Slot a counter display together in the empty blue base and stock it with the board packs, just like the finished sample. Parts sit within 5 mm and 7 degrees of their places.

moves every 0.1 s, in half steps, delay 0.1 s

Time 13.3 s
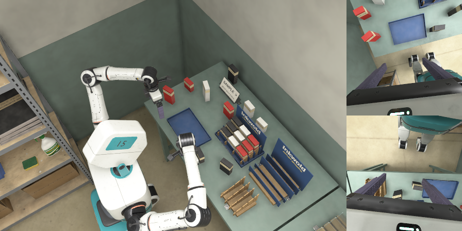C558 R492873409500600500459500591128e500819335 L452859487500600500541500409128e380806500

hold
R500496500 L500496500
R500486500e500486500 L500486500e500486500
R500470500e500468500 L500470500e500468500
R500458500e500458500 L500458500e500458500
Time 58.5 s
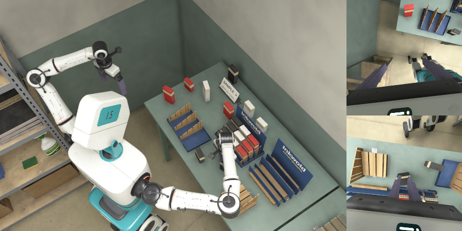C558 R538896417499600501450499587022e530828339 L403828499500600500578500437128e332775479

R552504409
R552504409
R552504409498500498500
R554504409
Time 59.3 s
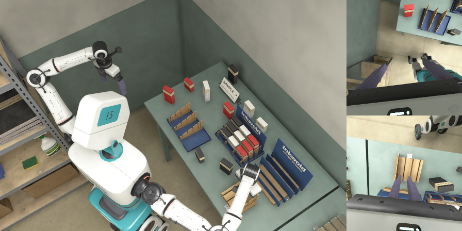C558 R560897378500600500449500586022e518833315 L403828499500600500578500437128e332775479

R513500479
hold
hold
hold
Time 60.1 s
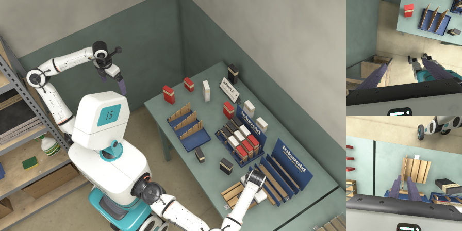C558 R562900375500600500448500586022e518834314 L403828499500600500578500437128e332775479

R500574500
R500570500
R500558500
R500540502
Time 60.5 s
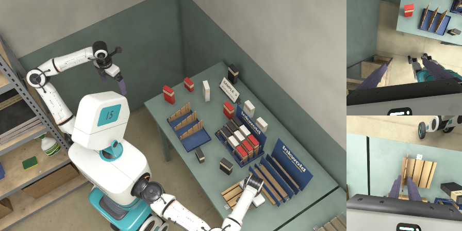C558 R563914375500600500448500586022e518834315 L403828499500600500578500437128e332775479

R500526500
R500514500
hold
hold
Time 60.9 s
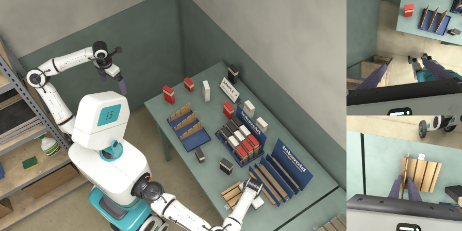C558 R563919375501600500448500586022e519834316 L403828499500600500578500437128e332775479

R500498500500500500478
hold
hold
hold
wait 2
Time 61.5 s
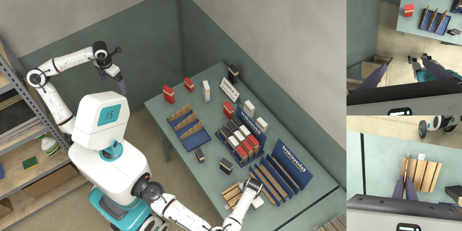C558 R563919375501600500448500586003e519834316 L403828499500600500578500437128e332775479

hold
hold
R500484500
R500464500
R500448502
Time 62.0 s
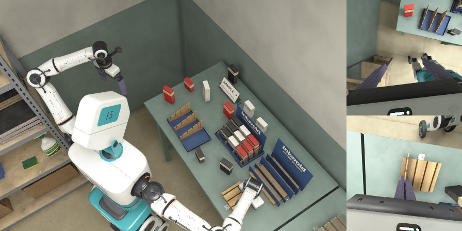C558 R563917375501600500448500586003e518834315 L403828499500600500578500437128e332775479

R494442508
R483442531
R471448553
R458454574
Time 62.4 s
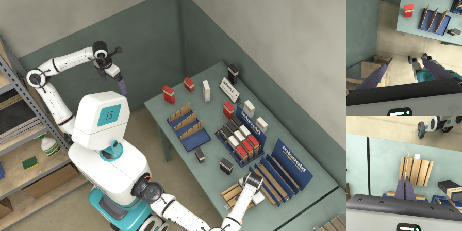C558 R560905379501600501448500586003e519833317 L403828499500600500578500437128e332775479

R450460586500502502500
R446466593e531480557
R446470593e531474561
R446470593500502500500e531476569
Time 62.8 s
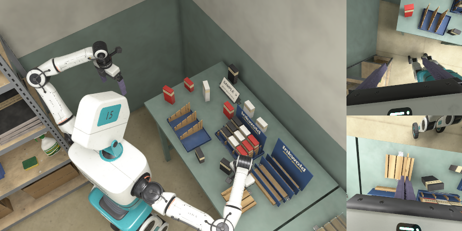C558 R549896398500600500449500586003e526829328 L403828499500600500578500437128e332774479

R444476593e527476571
R446478595e526478581
R446480595e520476581
R444486595e516482587
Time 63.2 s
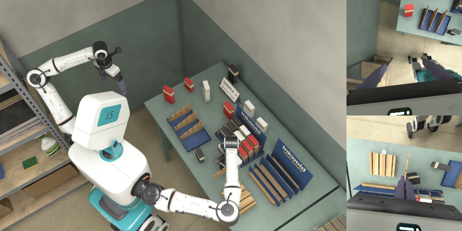C558 R537891418500600500450501587003e532824346 L403828499500600500578500437128e332775479

R447488597502502500500e510484592
R445492597e505484594
R445498597e497484598
R445506597
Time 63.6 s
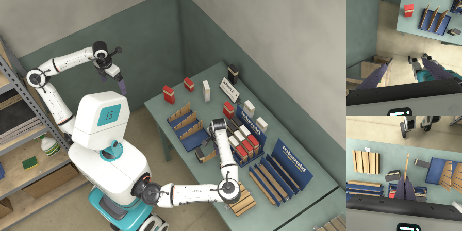C558 R525888439500600500451501587003e532821368 L403828499500600500578500437128e332775479

R446516595502502500500
R448532591
R450546584
R459564570
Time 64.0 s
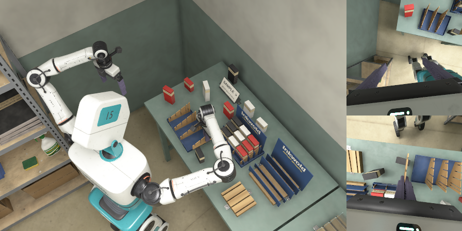C558 R513894459500600499452501587003e528822389 L403828499500600500578500437128e332775479

R471578553
R483570529
R496552510
R502528502
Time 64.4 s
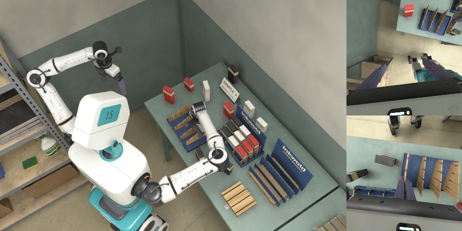C558 R507908469500600500452500587003e525829397 L403828499500600500578500437128e332775479

hold
hold
hold
hold
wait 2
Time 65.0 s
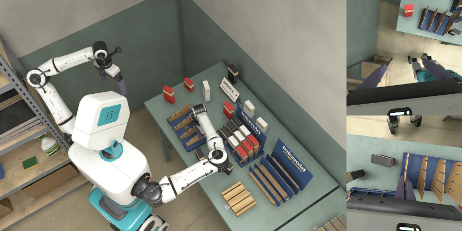C558 R507910469500600500451500587003e525830397 L403828499500600500578500437128e332775479

R498514500
R498528500
R498532500
R500528500
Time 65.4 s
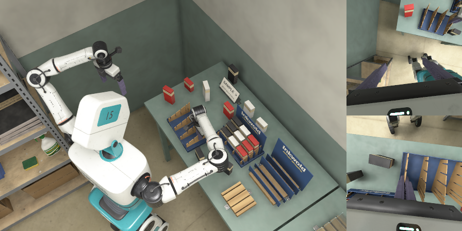C558 R507915469500600500452500587003e525832398 L403828499500600500578500437128e332775479

R500524500
R500520500
R500516498
R500512500
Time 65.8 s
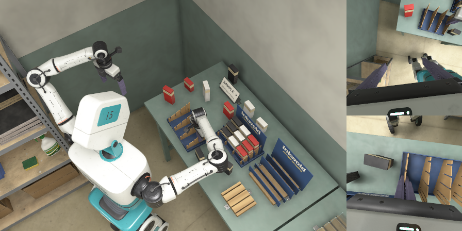C558 R507920469500600500451500587003e525835398 L403828499500600500578500437128e332775479

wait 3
R500500500500500500510
R500500500500500500505
hold
hold
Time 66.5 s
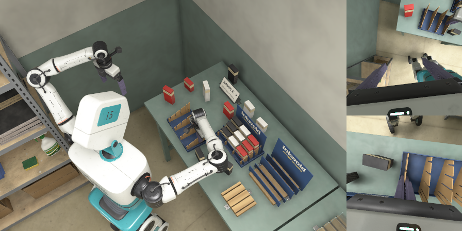C558 R507920469501600500452500587004e525835398 L403828499500600500578500437128e332775479

hold
hold
hold
hold
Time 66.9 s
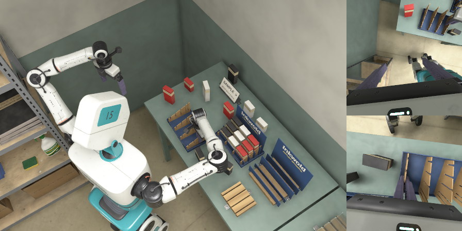C558 R507920469501600500452500587005e525835398 L403828499500600500578500437128e332775479

hold
hold
hold
hold
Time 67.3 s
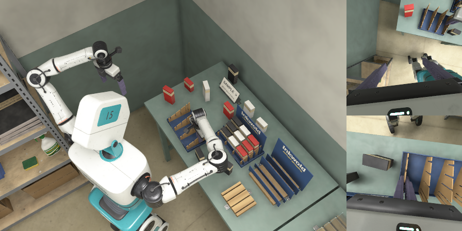C558 R507920469501600500452500587005e525835398 L403828499500600500578500437128e332775479

hold
hold
hold
hold
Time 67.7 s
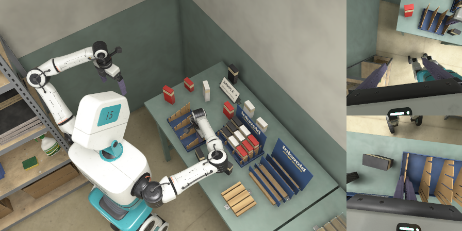C558 R507920469501600500452500587005e525835398 L403828499500600500578500437128e332775479

hold
hold
hold
hold
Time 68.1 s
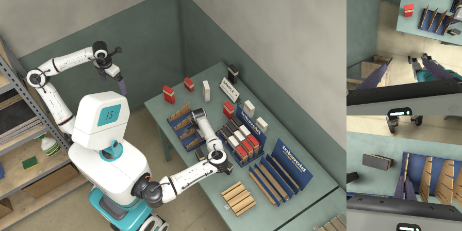C558 R507920469501600500452500587005e525835398 L403828499500600500578500437128e332775479

R500500500500500500510
hold
hold
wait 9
R500484500e500488502
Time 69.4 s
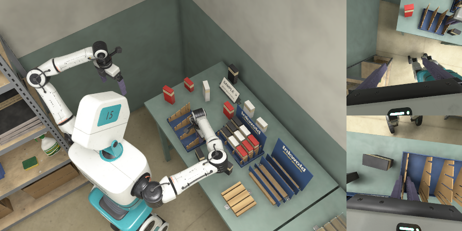C558 R507920469501600500452500587015e525835398 L403828499500600500578500437128e332775479

R500464500e500476500
R500440500e502466496
R500422498
R502418498500502500500
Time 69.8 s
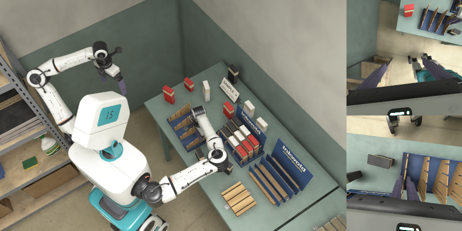C558 R507910469501600501452500587015e525828397 L403828499500600500578500437128e332775479

R508430494500504500500
R525454481498514502500
R546476464498524502500
R562490453500532500500
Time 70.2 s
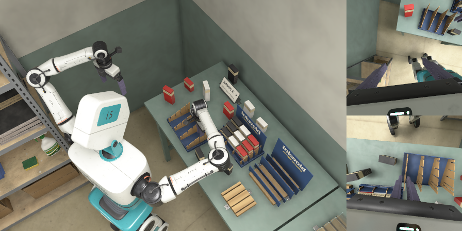C558 R511898466500600500458500591015e527824391 L403828499500600500578500437128e332775479

R568498447500534500503
R570502447500536500500
R572504447498536500500
R571506445498536500500
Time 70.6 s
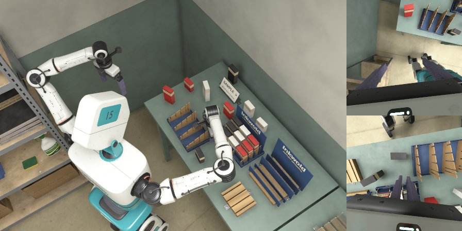C558 R526897455500600501483499599018e531824378 L403828499500600500578500437128e332775479

R571508445500536500500e509502445
R571508445500536500500e506496450
R570506447500536500500e504500456
R570506447498536500500
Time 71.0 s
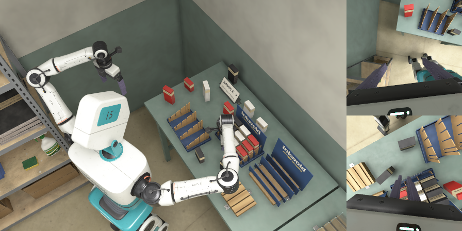C558 R541899443500600500511500599018e533825367 L403828499500600500578500437128e332775479

R571508445498536498500
R571510445500536498500
R570510447500536500500
R570508447500536500500
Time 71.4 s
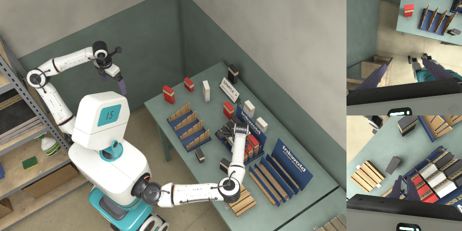C558 R557900431500600500537500593018e533827359 L403828499500600500578500437128e332775479

R572508447500536500500
R571510445500536498500
R569510445498536498500
R572508447500536500500
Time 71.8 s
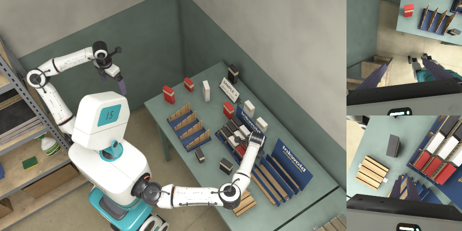C558 R572902419500600500561500579018e533829355 L403828499500600500578500437128e332775479

R570508449500536500500
R570510447500536498500
R566508451500532498500
R550504462500526498500
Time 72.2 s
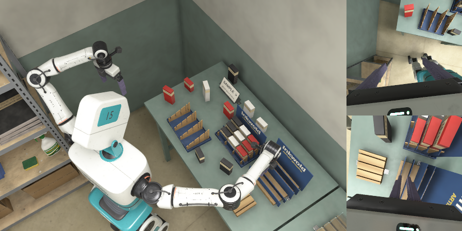C558 R588904408499600500580500560018e533831357 L403828499500600500578500437128e332775479

R533502474498518498500
R517502487
hold
R502500500
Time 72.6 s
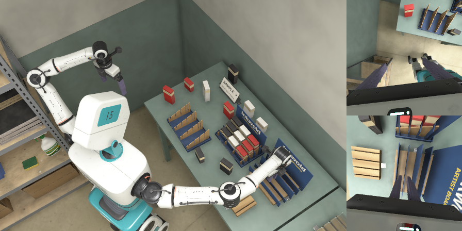C558 R594905403499600500586500551018e534831359 L403828499500600500578500437128e332775479

hold
R500502500
R502518502e498500504
R504536504500498500500
R502552504
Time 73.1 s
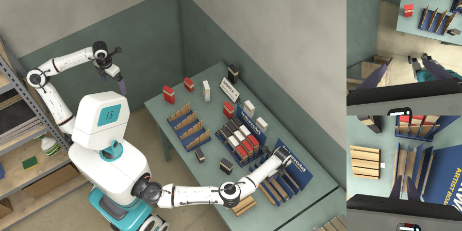C558 R594907403500600500586500551018e534832361 L403828499500600500578500437128e332774479

R500558502
R500548502
R500532500
R500514500
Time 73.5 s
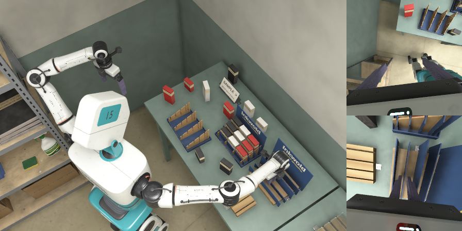C558 R594918404500600500586500552018e534836362 L403828499500600500578500437128e332775479

hold
R500500502
R500500500500500500482
hold
hold
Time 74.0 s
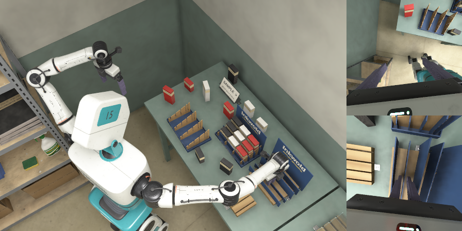C558 R594919404500600500586500552018e534837363 L403828499500600500578500437128e332775479

hold
hold
hold
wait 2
R500484500
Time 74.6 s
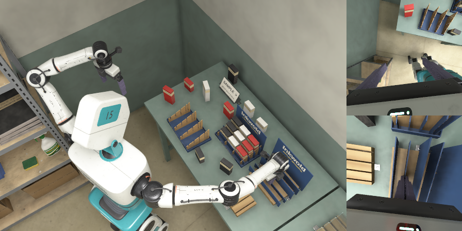C558 R594919404500600500586500552002e534837363 L403828499500600500578500437128e332775479

R500466500
R498446500
R492434500
R474430505
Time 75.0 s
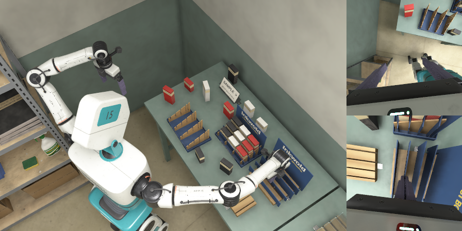C558 R594909404500600500586500551002e534832360 L403828499500600500578500437128e332775479

R450434510
R427444516
R411454522
R405464529
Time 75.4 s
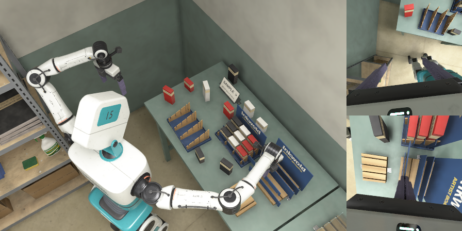C558 R579896407501600500586499552002e532827348 L403828499500600500578500437128e332775479

R403474533e493486474
R402482537500502502500
R402486541
R404488545
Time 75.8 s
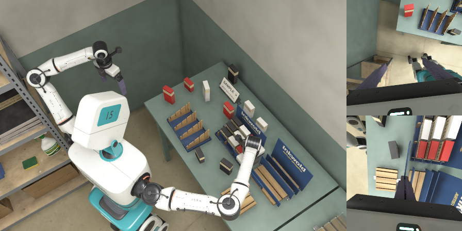C558 R558891415501600500586499551002e531825344 L403828499500600500578500437128e332775479

R404492549
R404494553
R409498554e504482536
R411498556e504482548
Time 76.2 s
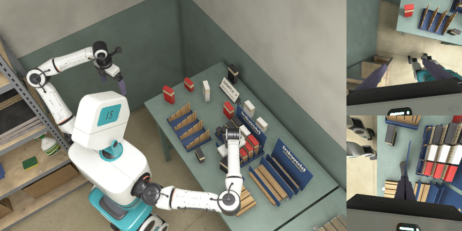C558 R538890425501600500586499551002e532822351 L403828499500600500578500437128e332775479

R411500558500502502500e505488556
R413502560e503490564
R415504562e499488568
R417506566e496490574
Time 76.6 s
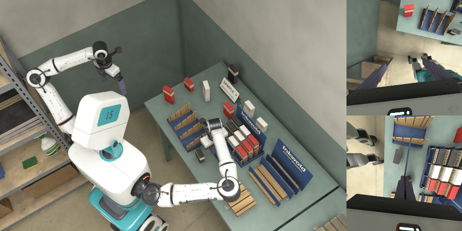C558 R519890438501600500587500550002e532820365 L403828499500600500578500437128e332775479

R419506568e490488581
R421506570502502500500
R425508572
R426510576
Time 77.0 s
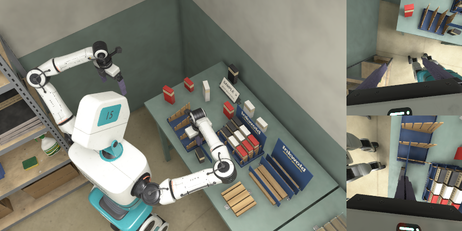C558 R501892453501600500587499549002e529818384 L403828499500600500578500437128e332775479

R428512578
R432514579
R436516579
R442522579
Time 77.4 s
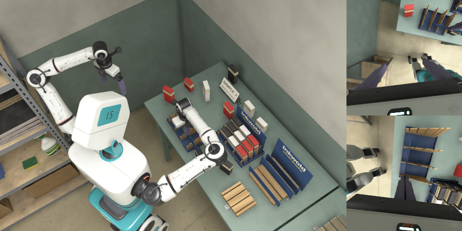C558 R486895470500600499587500549002e520819404 L403828499500600500578500437128e332775479

R448526577
R465528556502502500500
R484526533
R497516514
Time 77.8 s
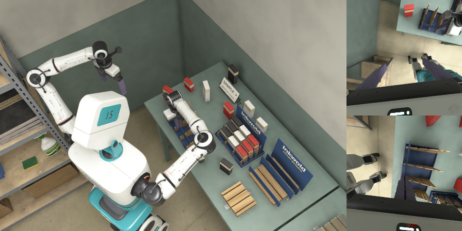C558 R478901482501600500588500548002e511824416 L403828499500600500578500437128e332775479

hold
hold
hold
hold
hold
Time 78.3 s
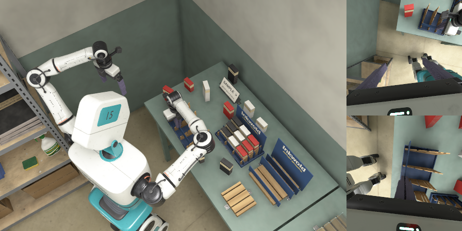C558 R478901483501600500588499548002e511824416 L403828499500600500578500437128e332775479

hold
R500512500
R498526500500500502500
R498530500
R500524500
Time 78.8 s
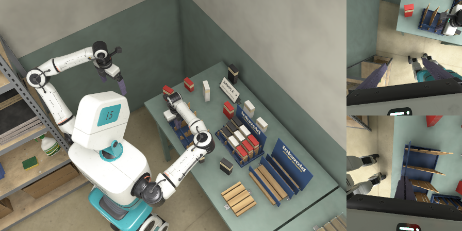C558 R478905483500600500588500548002e511826416 L403828499500600500578500437128e332775479

R500514500
hold
hold
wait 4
R498506500
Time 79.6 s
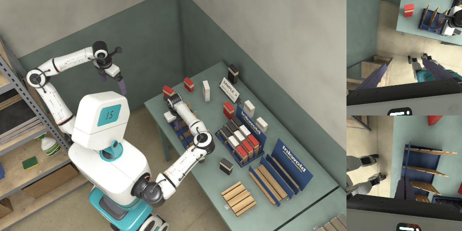C558 R478907483500600500587500548002e511827416 L403828499500600500578500437128e332775479

R498514502
R500518500
R500518500
R500518500
